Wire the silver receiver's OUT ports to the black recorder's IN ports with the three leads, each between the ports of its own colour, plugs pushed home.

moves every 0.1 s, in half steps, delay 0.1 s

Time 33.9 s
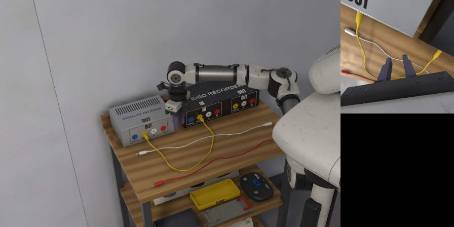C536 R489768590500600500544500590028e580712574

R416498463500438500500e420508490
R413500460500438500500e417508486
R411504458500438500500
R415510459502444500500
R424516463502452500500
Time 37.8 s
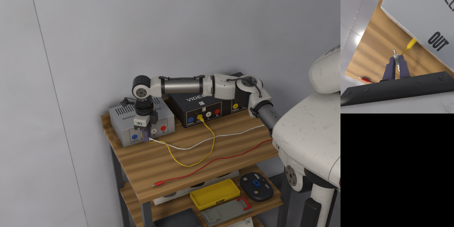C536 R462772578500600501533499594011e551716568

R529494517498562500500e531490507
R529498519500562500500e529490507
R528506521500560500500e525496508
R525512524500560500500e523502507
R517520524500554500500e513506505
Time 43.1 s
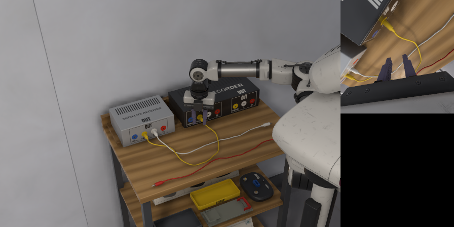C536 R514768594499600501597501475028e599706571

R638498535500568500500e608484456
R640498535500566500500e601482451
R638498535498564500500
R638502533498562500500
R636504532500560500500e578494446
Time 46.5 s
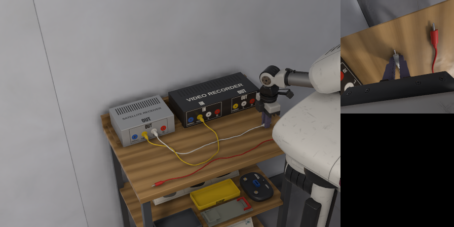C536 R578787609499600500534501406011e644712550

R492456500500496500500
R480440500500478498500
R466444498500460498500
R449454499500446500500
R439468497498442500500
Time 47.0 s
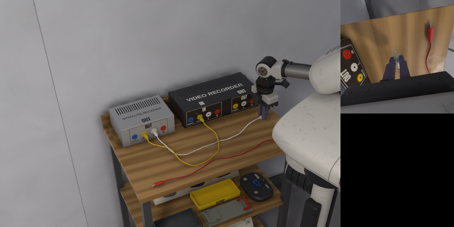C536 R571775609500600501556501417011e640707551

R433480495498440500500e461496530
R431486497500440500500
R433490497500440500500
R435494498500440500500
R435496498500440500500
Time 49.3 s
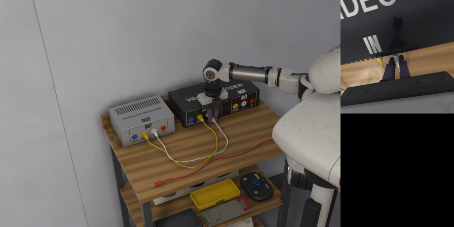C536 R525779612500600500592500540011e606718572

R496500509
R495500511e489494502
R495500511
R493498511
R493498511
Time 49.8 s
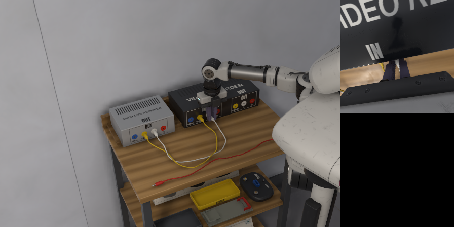C536 R524780615500600500592500540011e603717572

R493498513
R493498513
R493498515
R492498517
R493498515
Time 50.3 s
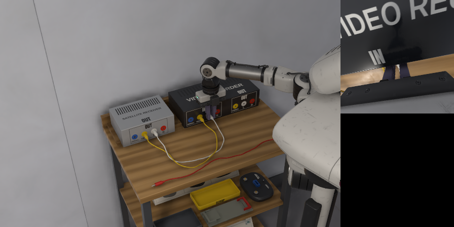C536 R523780616500600499592500540011e601718573

R493498511
hold
hold
R497498503
R500500498
hold
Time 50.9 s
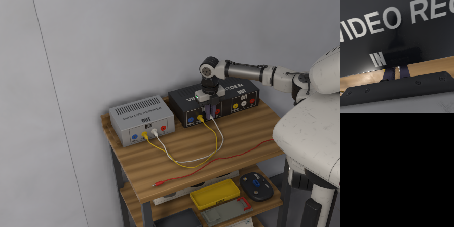C536 R523780617500600499592500540011e601718573

R500498498
hold
hold
R498498498500500500517
R498498500
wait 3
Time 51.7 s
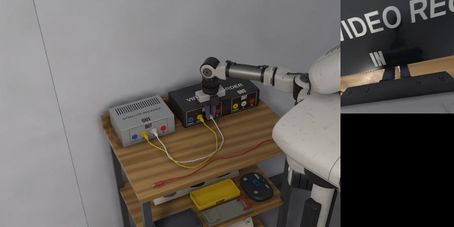C536 R522780617500600500592500540019e602718573

hold
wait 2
R502478492
R502458480500498500500
R499448451500486500500e519466490
R490456418500472500500e521464488
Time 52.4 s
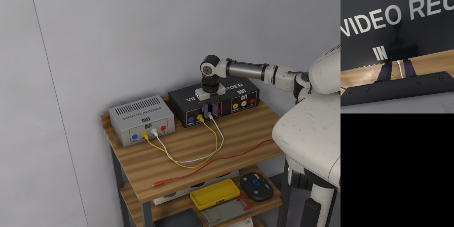C536 R523774614500600501591500541028e604714572

R470470395500456500500e508476493
R451482389500444500500e490488500
R438492392498438500500e468498507
R433494397498436500500e453500510
R430496400498436500500e444500510
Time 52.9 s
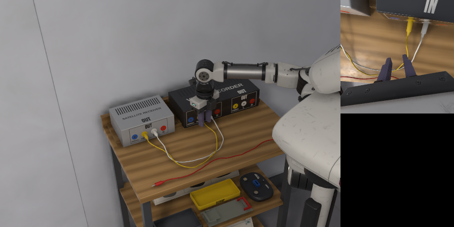C536 R514768591499600501569500572028e603711571

R431498405500436500500
R433498407500438500500
R433498407500438500500e429506507
R429498406500438500500e421502503
R429498404500436500500e412502499
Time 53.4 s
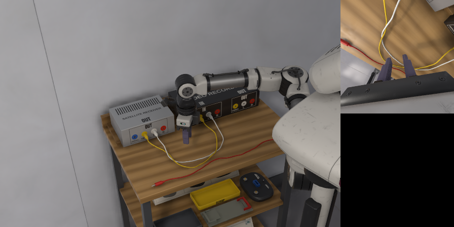C536 R497767566500600500520500598028e587712573

R426500401500436500500e409502494
R426504400500440500500e404504489
R433512407500448500500e409510486
R442518419500456500500e420514484
R460524442500472500500e443514487
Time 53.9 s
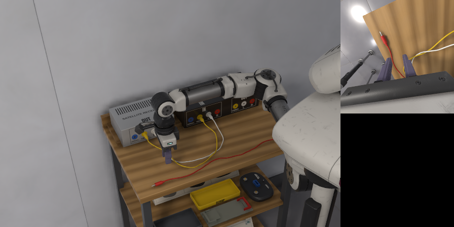C536 R479768541500600501467499594028e564712571

R474528461500486500500e465514492
R488520481
hold
R500500500500500502500
hold
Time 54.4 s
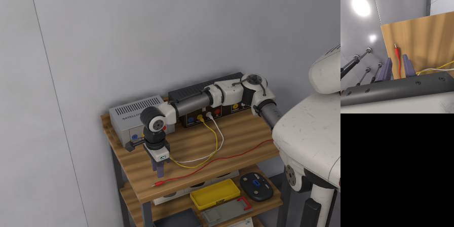C536 R473773532500600501454499589028e555715569

R500502500
R500516500
R502532502
R502548502500502500500
R500556502
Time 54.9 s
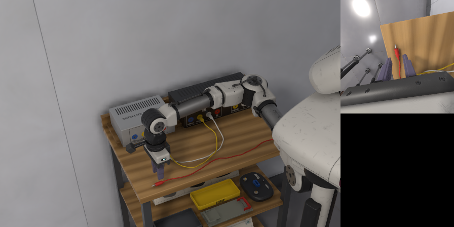C536 R473777533499600501454499589028e555718570

R500548500e498518502
R500534500
R500516500500500500500
R500508500
hold
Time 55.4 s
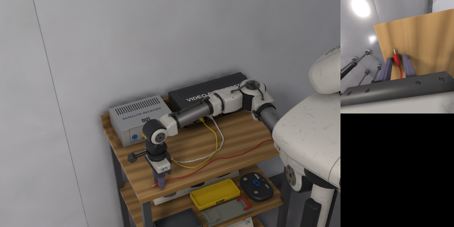C536 R473786532500600500455499589028e555722570

hold
R500500500500500500472
hold
hold
hold
hold
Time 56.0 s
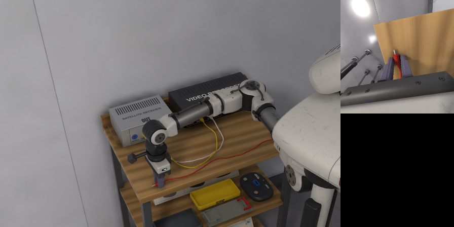C536 R473787533500600500455499589012e555722570

hold
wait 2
R500478502
R500456508500504500500
R505440524500522500500
R508442539500540500500e526468504
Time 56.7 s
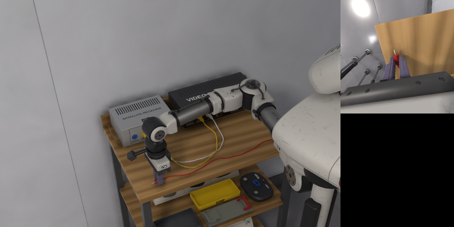C536 R473783533500600501456499590011e555720570

R510454557500554500500e532470505
R511468568500558500500e532476505
R512480574498560500500e534484505
R513486572500560500500e530488505
R513492571500560500500e528492504
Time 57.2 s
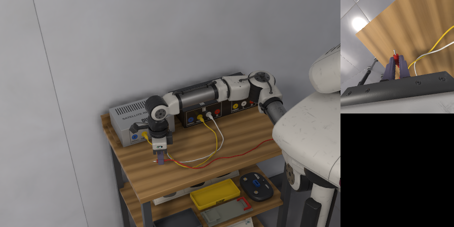C536 R475772548500600500499500600011e562714571

R513494571500560500500e524492503
R511496570500560500500e522494503
R511498572500560500500e518494502
R511500572502558500500
R510502574502558500500
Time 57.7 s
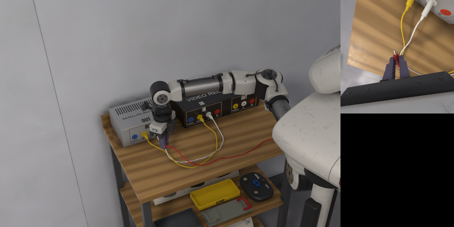C536 R478770566500600500550500587011e568712572

R510506576500560500500
R509512578500560502500e508502502
R506520573500554500500
R502528566502544500500
R496536546502526500500
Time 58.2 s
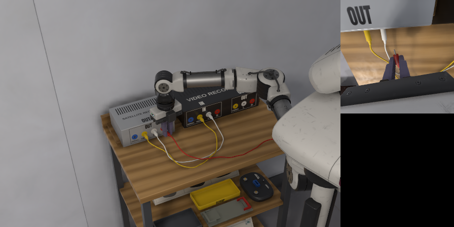C536 R480773585500600500586500550011e570713573

R493534529
R495522513500500500500
hold
hold
hold
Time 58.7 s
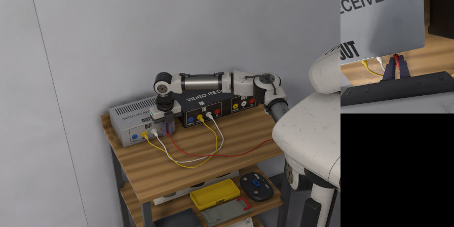C536 R479779592500600500592500540011e568717573

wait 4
R498500502
R495500505
R494500509
R493500511
R495500511
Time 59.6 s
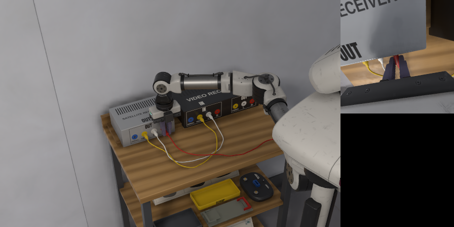C536 R478779593500600500591500541011e567717573

R496500509
R495500513
R494500517
R491500521
R490500525
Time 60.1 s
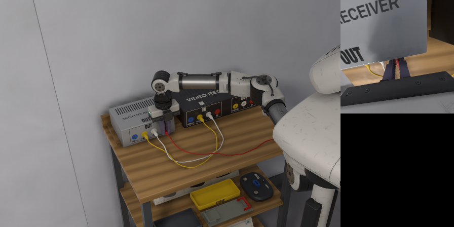C536 R478779594501600499591500541011e565718573

R500502502502500500500
R500502502503500503500
R500502502503500503500
R500498502
hold
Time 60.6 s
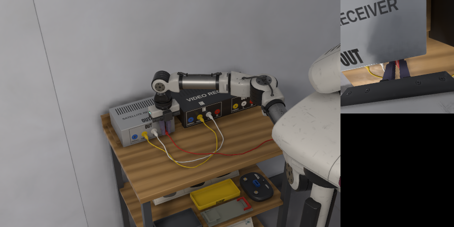C536 R478779595501600499591500541011e565718573

hold
R501496494503500503500
R504496491
R507498489
R506502491
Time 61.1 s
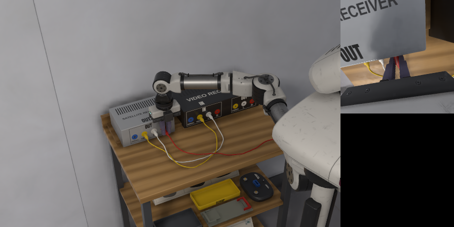C536 R478779593499600501591500541011e567718573

hold
hold
hold
R500500502
R497502503
R496502507
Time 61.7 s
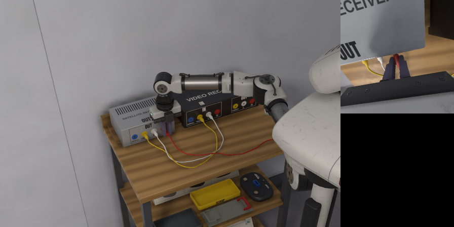C536 R479779593500600501591500540011e568718573

R496500509
R495500511
R495500511
R495500511
R493498513
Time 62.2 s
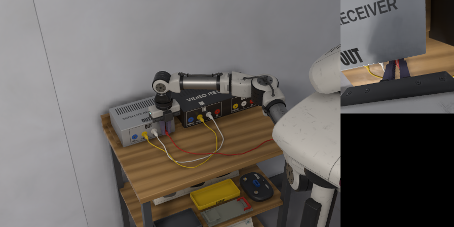C536 R478779595500600500591500540011e566719573

R493498513
R493498513
R493498515
R492498517
R492498517
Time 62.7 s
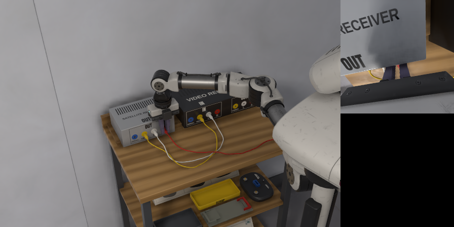C536 R477779597501600499591500540011e564719573

hold
hold
R497498503
R500498498e506490501
hold
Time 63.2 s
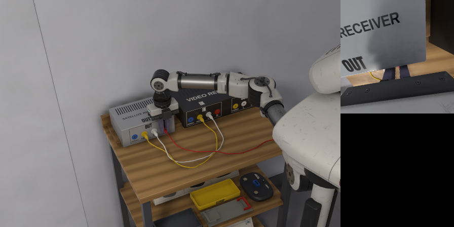C536 R477779597500600500591500540011e563719573

R500498498
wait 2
R500498498500500500517
R500498500
hold
R500498500
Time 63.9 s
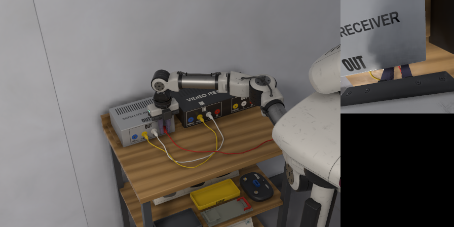C536 R477779597500600501591500540024e564718573

hold
hold
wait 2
R503478495
R513456487500502500500
R541448470500510500500
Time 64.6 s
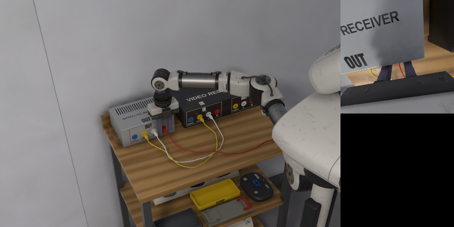C536 R477776597500600501592500540028e564718573

R571458458500520500500e581466506
R602472463500532500500e612464502
R620484476498542500500e624470497
R631494490498548500500e632478488
R633496499498550500500e630482480
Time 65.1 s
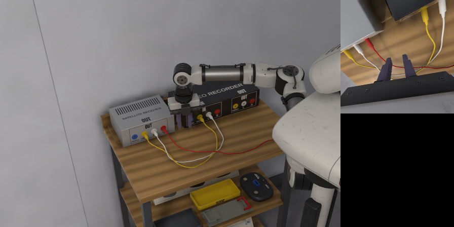C536 R500768589499600501599500516028e586710573

R634498505498552500500e625484471
R634498507498554500500e621484461
R634498507498556500500e617486454
R634498507498556500500e615488446
R634500507498556500500e608488438
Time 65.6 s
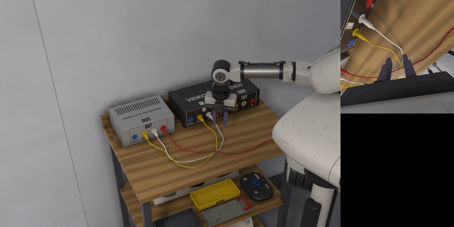C536 R533768590499600501595501470028e617705565

R634500507500554500500e599488432
R632498507500552500500e594490427
R632498505500552500500e585490423
R632502505498550500500
R630504506498546498500
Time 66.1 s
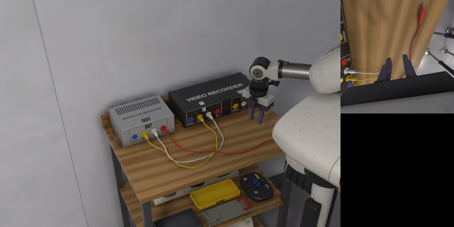C536 R567767592499600501571501430028e643703547

R620512506498540498500
R602518504500534500500e544506440
R571526502500522500500e530508459
R545526500e518508475
R520520500
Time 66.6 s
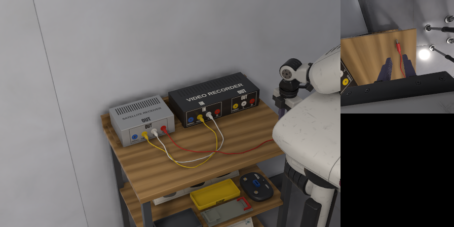C536 R592772593499600500548501412028e657704531

hold
R500500500500500500500
R500500500
R500502500
R500518500
R500534500
R500550500
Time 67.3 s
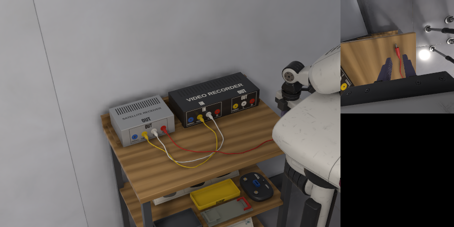C536 R594774593499600500548501412028e658706530

R500554500
R498548500
R498534500e498512508
R500518500e500500502
R500508500e500498500
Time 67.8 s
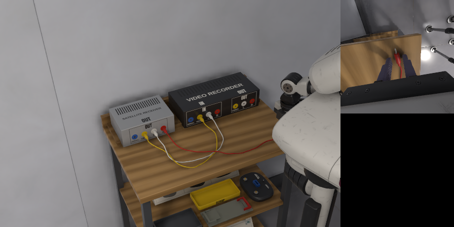C536 R594786593499600500548500412028e659712531

hold
hold
R500500500500500500472
hold
hold
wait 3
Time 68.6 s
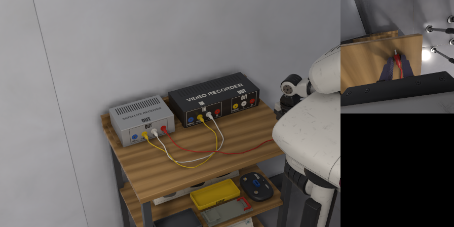C536 R594787593499600500548501412014e659712532

hold
hold
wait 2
R498478502
R491454502500496500500
R472436508500478500500
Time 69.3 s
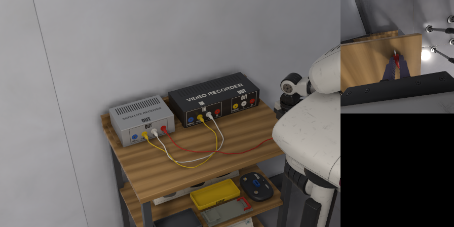C536 R594784593499600500548501412011e659711531

R449436517500458500500
R427450525500444500500e457484554
R416468526500438498500
R412482528500436498500
R412490528500438500500
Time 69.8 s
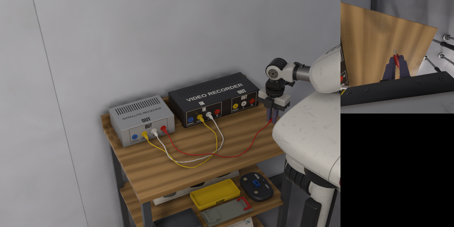C536 R578772598500600500580500440011e651707541

R414494528500438500500e439512562
R414496526500438500500e438508556
R414498528500438500500e435508553
R414500528500438500500e431514552
R411504531502436500500e425514551
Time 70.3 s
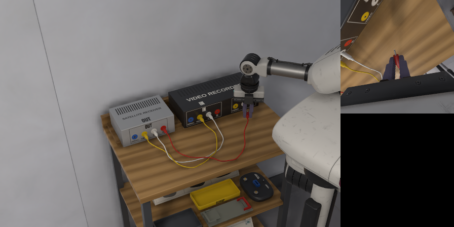C536 R556771605500600500600500491011e635710557

R411508533502438500500
R416520537502444500500
R430532538500452500500
R454538533500472500500
R478536524
